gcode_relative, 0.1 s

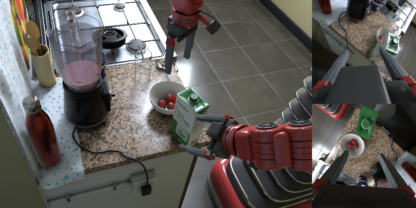R 650 -47 297, -1 -1 -100, 84 54 -1, 80. L 677 159 236, 27 -71 -65, -71 -61 36, 80. Camera 948 554 846, -25 -62 -74, -95 30 7

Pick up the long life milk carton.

T1 G91 G1 X-0.4 Y7.6 Z0.6 A0.1 B-0.1 C-3.8 S80.0
T2 G91 G1 X-7.5 Y-3.7 Z-9.7 A-1.8 B-3.3 C-1.6 S80.0
